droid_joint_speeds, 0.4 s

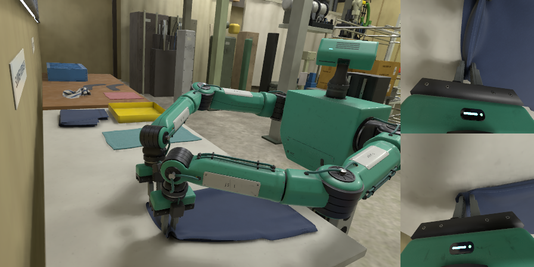R joints 97 14 -110 59 -68 71 -47, 750 -68 19, 1 16 -99, -100 4 0, 13. L joints 84 14 -81 54 88 -86 -53, 761 72 20, -1 -16 -99, -100 5 0, 15. Torso joints 518. Base. Camera 1023 638 513, -48 -81 -32, -87 48 9

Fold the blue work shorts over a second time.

[0.01, 0.02, 0.00, 0.05, -0.01, -0.01, 0.03, 0.89, 0.00, 0.01, 0.00, 0.03, -0.01, -0.01, 0.02, 0.90, 0.000, 0.000, 0.000, 0.000]
